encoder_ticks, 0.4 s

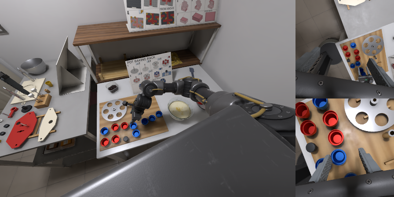R joints 51 27 -73 110 -70 -35 85, 436 -63 869, 16 39 -91, 93 -36 2, 63. L joints 145 35 -132 115 -68 37 -154, 460 301 1242, 0 0 -100, 72 -69 0, 110. Torso joints 826. Base. Head -26 54. Camera 116 -31 1512, 53 -25 -81, -43 -90 0
2629,2355,1213,3301,1251,1646,3014,63,3703,2450,547,3354,1279,2464,299,110,826,0,0,2048,1756,2666

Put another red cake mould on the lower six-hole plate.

2637,2223,1154,3129,1274,1654,2927,63,3704,2449,548,3355,1278,2466,301,110,825,0,0,2048,1756,2666
